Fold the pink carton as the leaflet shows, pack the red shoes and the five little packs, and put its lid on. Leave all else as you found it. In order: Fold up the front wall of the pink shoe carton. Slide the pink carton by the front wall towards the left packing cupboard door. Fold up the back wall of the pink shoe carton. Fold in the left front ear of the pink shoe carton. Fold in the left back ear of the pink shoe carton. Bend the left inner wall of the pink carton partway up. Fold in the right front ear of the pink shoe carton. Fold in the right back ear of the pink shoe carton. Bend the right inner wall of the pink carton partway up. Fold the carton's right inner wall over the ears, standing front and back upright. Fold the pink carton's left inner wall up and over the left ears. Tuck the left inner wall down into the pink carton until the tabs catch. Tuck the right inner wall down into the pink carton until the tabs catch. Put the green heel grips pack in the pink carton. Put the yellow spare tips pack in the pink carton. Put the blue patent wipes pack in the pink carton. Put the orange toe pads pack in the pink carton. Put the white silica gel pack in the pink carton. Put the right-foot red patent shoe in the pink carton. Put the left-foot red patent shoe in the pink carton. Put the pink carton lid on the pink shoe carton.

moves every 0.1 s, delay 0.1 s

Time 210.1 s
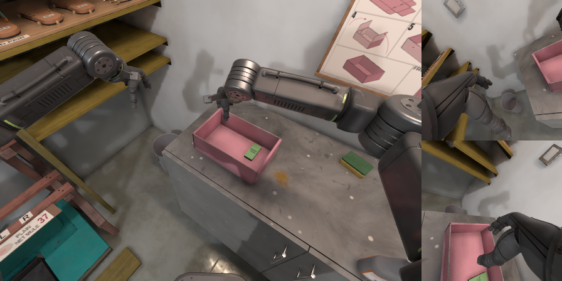C551 R510603366500600500486500599053t513507605i520572606m506572605r492534555l482533550e581557306 L448593373500600500480500402081t513510603i520411604m505410606r492466556l482468550e396563292 E502551

R470476497501520500500e458462511
R474479497500518500500e460468508
R480484497500513500500e469473504
R487488498500509500500e477480502
R494493498500506500500
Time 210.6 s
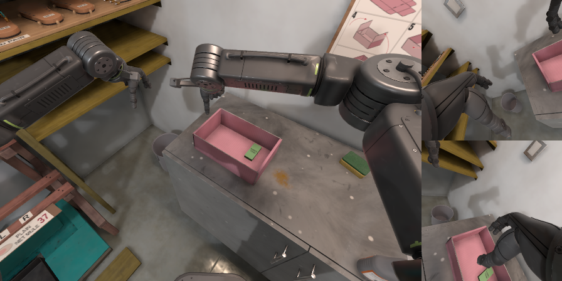C551 R499594365500600500511500599053t513507605i520572606m506572605r492534555l482533550e566543310 L448593373500600500480500402081t513510603i520411604m505410606r492466556l482468550e396563292 E502551

hold
R500498499
hold
hold
hold
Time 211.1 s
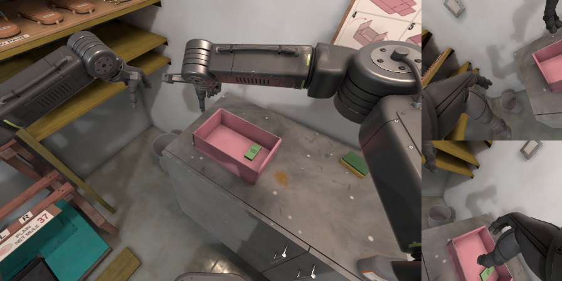C551 R497592365500600500516500599053t513507605i520572606m506572605r492534555l482533550e563540310 L448593373500600500480500402081t513510603i520411604m505410606r492466556l482468550e396562292 E502551

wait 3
R502500498 L502498499
hold
hold
R502499499
hold
hold
B498498497
B492490487
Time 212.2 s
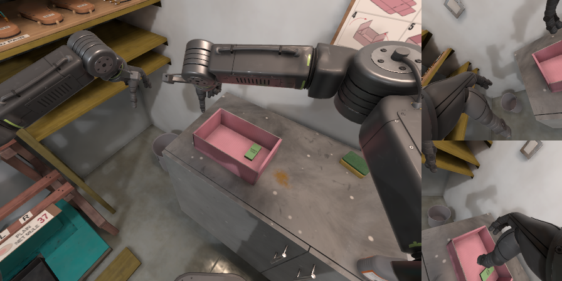C551 R497593365500600500516500599053t513507605i520572606m506572605r492534555l482533550e563540310 L448592373500600500480500402081t513510603i520411604m505410606r492466556l482468550e396562292 E502551

L502499498500500500500 B484480473
B476470459
B468462447
R505498496 B462456438
B459452433
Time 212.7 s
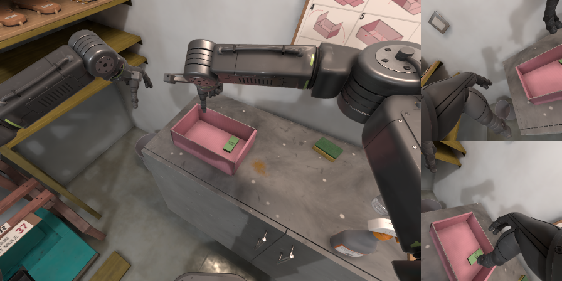C551 R499593364500600500516500599053t513507605i520572606m506572605r492534555l482533550e566540309 L449593372500600500480500402081t513510603i520411604m505410606r492466556l482468550e397562291 E502551

B458451431
L498500499 B458452433
B461456437
B467462445
B474469456
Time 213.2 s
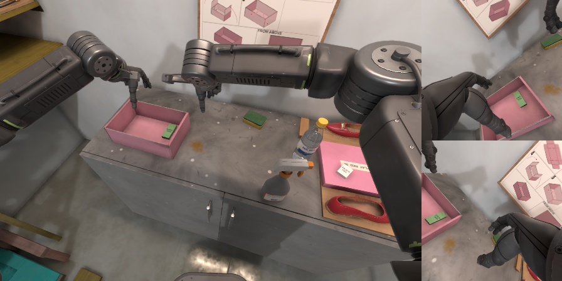C551 R497592365500600500516500599053t513507605i520572606m506572605r492534555l482533550e562540310 L448592373500600500480500402081t513510603i520411604m505410606r492466556l482468550e395562292 E502551

B482478469
B491488484
B499494491
B505489486
B510478473
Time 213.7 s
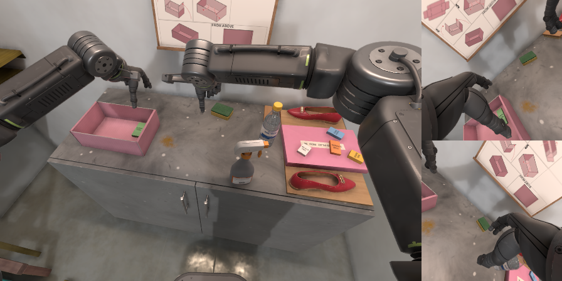C551 R497592366500600500516500599053t513507605i520572606m506572605r492534555l482533550e562541312 L447592373500600500480500402081t513510603i520411604m505410606r492466556l482468550e395563294 E502551

B515465458
B518455445
B521447435
B522441429
B524438426
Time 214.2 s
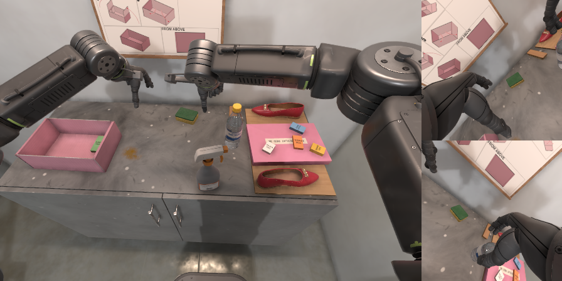C551 R498593365500600500516500599053t513507605i520572606m506572605r492534555l482533550e565540310 L449592373500600500480500402081t513510603i520411604m505410606r492466556l482468550e397562293 E502551

B524438425
B523440426
B521444431
B519450439
B517458449
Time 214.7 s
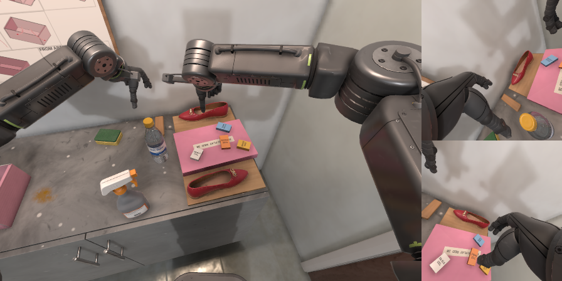C551 R497593364500600500516500599053t513507605i520572606m506572605r492534555l482533550e563540309 L448593372500600500480500402081t513510603i520411604m505410606r492466556l482468550e395562291 E502551

B513468461
B508480475
B503492489
hold
hold
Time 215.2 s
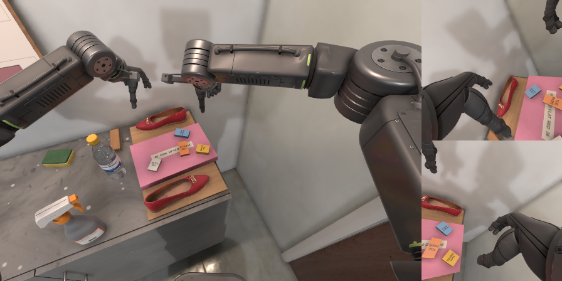C551 R496593364500600500516500599053t513507605i520572606m506572605r492534555l482533550e561540310 L447592372499600500480500402081t513510603i520411604m505410606r492466556l482468550e393562291 E502551

hold
hold
hold
hold
hold
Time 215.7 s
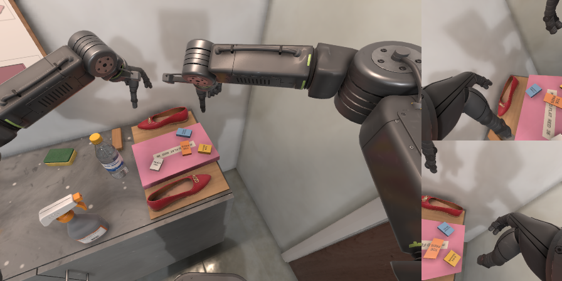C551 R497593365500600500516500599053t513507605i520572606m506572605r492534555l482533550e563540310 L448593373500600500480500402081t513510603i520411604m505410606r492466556l482468550e396562292 E502551

hold
hold
hold
hold
R501505499
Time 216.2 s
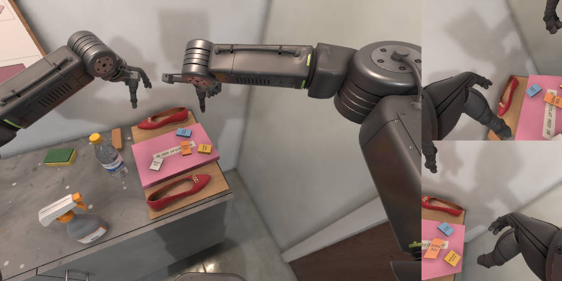C551 R497593365500600500516500599053t513507605i520572606m506572605r492534555l482533550e563540311 L448593373500600500480500402081t513510603i520411604m505410606r492466556l482468550e396563292 E502551

R500512498e496503501
R500526497e497509501
R500539497e494515502
R500554496
R499566496
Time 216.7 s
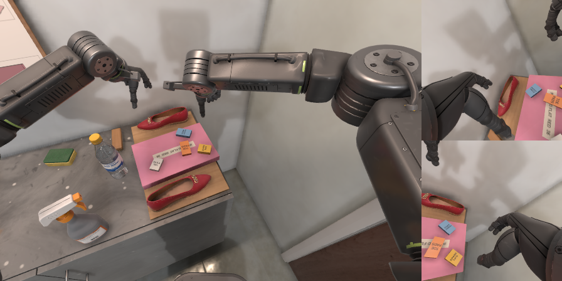C551 R497599365500600500516500599053t513507605i520572606m506572605r492534555l482533550e562542311 L448593373500600500480500402081t513510603i520411604m505410606r492466556l482468550e396563292 E502551

R499573496
R498575495e486543499
R499570496e486540497
R499562496e486536496
R500547497e488530496
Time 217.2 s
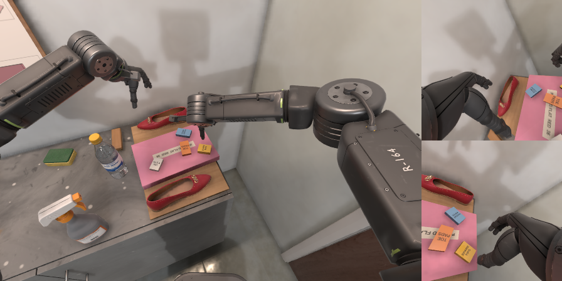C551 R496626364500600499517500599053t513507605i520572606m506572605r492534555l482533550e558557311 L448592373500600500480500402081t513510603i520411604m505410606r492466556l482468550e396562292 E502551

R501533497e491520497
R501519498e496512497
hold
hold
hold
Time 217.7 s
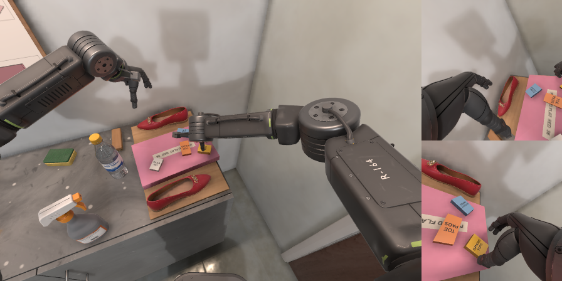C551 R496639363500600500516500599053t513507605i520572606m506572605r492534555l482533550e555565310 L448593373500600500480500402081t513510603i520411604m505410606r492466556l482468550e396562292 E502551

hold
R501504499
R501511499
R501522499
R501530499
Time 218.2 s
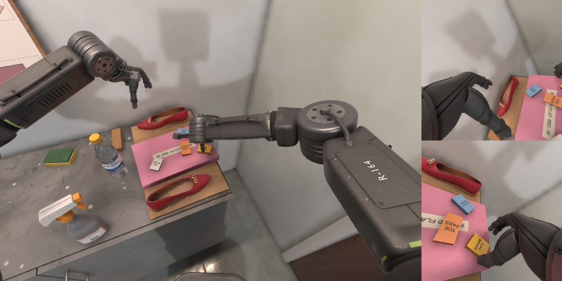C551 R496641363500600500516500599053t513507605i520572606m506572605r492534555l482533550e555566310 L448593373500600500480500402081t513510603i520411604m505410606r492466556l482468550e396563292 E502551

R501529499
R501524498
R501515499
hold
hold
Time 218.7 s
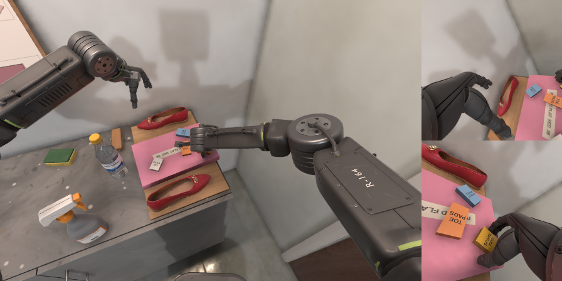C551 R496651363500600500516500599053t513507605i520572606m506572605r492534555l482533550e552572308 L448593373500600500480500402081t513510603i520411604m505410606r492466556l482468550e396563292 E502551

hold
Rt500499500i500501500m500499500
Rt500504500i499499500m500497500r500500499l500500499
Rt500509499i499496499m499495499r500500497l500500498 Lt500493501i500503501m500503500
Rt501511499i499495500m499494499l501500498 Lt500488501i500508501m500508500
Rt501511499i500494500m500494499l501500498 Lt500485501i500512501m500511500
Rt501510499i500493500m500493500r500500498l501501498 Lt500489500i500512500m500511500
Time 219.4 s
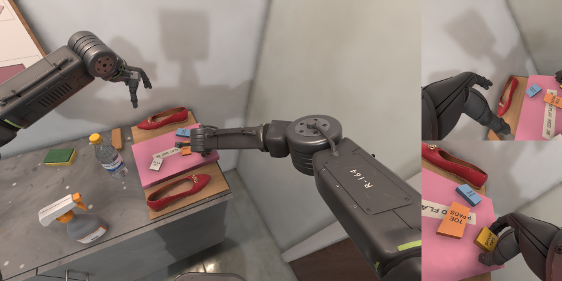C551 R496651364500600500516500599043t513513604i519569605m505568604r492534553l482533548e552573308 L448593373500600500480500402078t513504604i520414605m505413606r492466556l482468550e396563292 E502551

Rt500508498i500492499m500493499r500500498 Lt500495500i500509500m500511500
R501500498t500508498i500492499m500493499r500500498l500500498 Lt500497500i500504500m500505500
Rt500508498m500492499r500500498l500500498 L501500499t500498500i500499500m500500499
Rt500509499r500500498 L503503500t500499500i500501500m500502500
Rr500500498l500500498 L507509501m500502500
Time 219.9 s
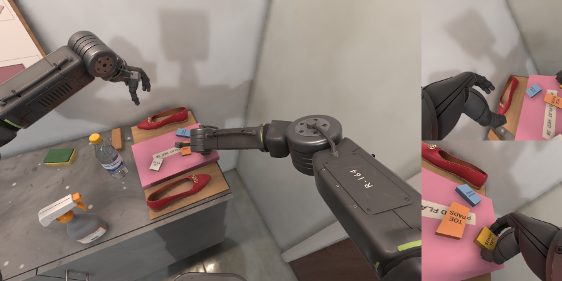C551 R496651363500600500516500599032t513519604i520563605m505563605r492534551l482534546e552573308 L448593373500600500480500402054t513493605i520427606m505426605r492466556l482468550e396563292 E502551

Rr500501498 L514519505
Rt500510498l500501498 L521530508
L528542512
R501499499 L534552515
R501493499r500501499 L538557517
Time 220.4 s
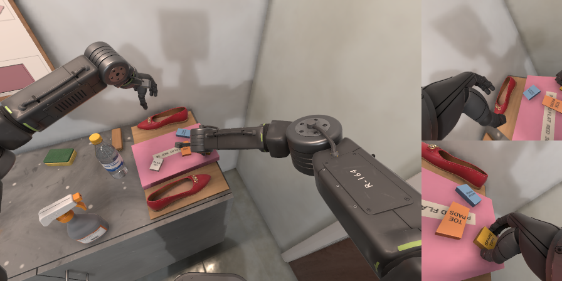C551 R496651363500600500516500599031t513519604i520563605m505562605r492535548l482534543e552573308 L453601375500600500480500402053t513493605i520428606m505428605r492466556l482468550e400566295 E502551

R501484499e502487504 L540561517
R504467498 L540561517
R509452497 L539560516
R519443493 L532556513
R527443490 L525550509e535518508
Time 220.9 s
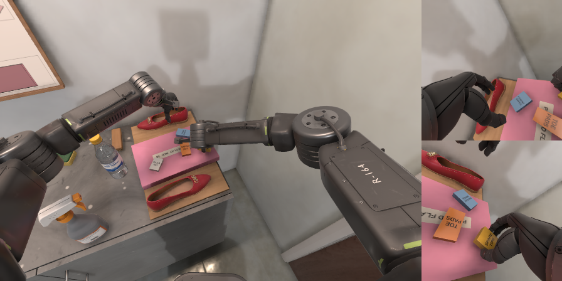C551 R497644363500600500516500599031t513519604i520563605m505562605r492536547l482535543e555567309 L467623382500600499480499402053t513493605i520428606m505428605r492466556l482468550e415577301 E502551

R528454489 L515539505
R523467491 L508528501
R515480494 L503516500
hold
hold
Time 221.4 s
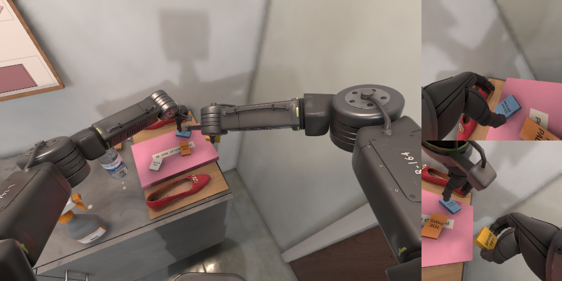C551 R505627360500600500516500599031t513519604i520563605m505562605r492536547l482535543e567557310 L473639385500600500480500402053t513493605i520428606m505428605r492466556l482468550e423582303 E502551

hold
hold
L501499498
L501500498
L501505498
Rt501510498m500492498 L500511498
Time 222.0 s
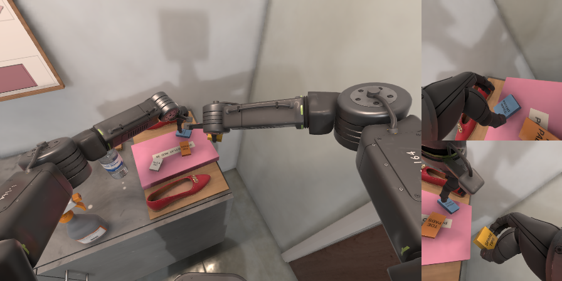C551 R506626360500600500516500599031t513519604i520563605m505562605r492536547l482535543e568556310 L473639385500600500480500402053t513493605i520428606m505428605r492466556l482468550e424582302 E502551

L500521498
L500529497
L501530497
L500525498
hold
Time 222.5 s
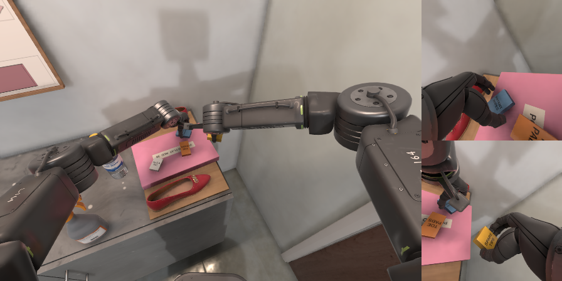C551 R506626360500600500516500599031t514518604i520563605m505562605r492536547l482535543e568556310 L473648385500600500480500402053t513493605i520428606m505428605r492466556l482468550e426586302 E502551

L500507498
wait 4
L500500499
hold
Lm500501500
hold
hold
hold
L500499499
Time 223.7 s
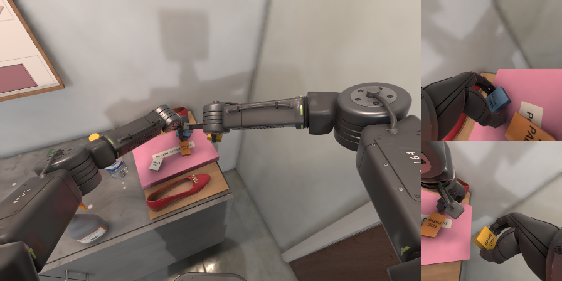C551 R506626360500600500516500599031t514518604i520563605m505562605r492536547l482535543e568556310 L473651385500600500480500402053t513493605i520428606m505428605r492466556l482468550e428587301 E502551

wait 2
Lt500495500i500504500m500505500
L500499498
Li500504500m500505500
Lt500496500i500504500m500505500
Lt500496500i500505500m500505500
Rt499510498i500497500m500492497 Li500505500m500505500
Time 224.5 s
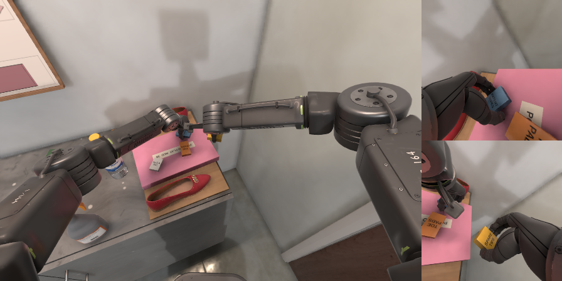C551 R506626360500600500516500599031t514518604i520563605m505562605r492536547l482535543e568556310 L473651385500600500480500402041t513488605i520433606m505435605r492466556l482468550e427587301 E502551

Lt500496500i500505500m500505500
Lt500496500i500506500m500505500
Lt499499500i500506500m500502500
Lt499501500i500507500m500499500
Lt500497499i500502499m500502499
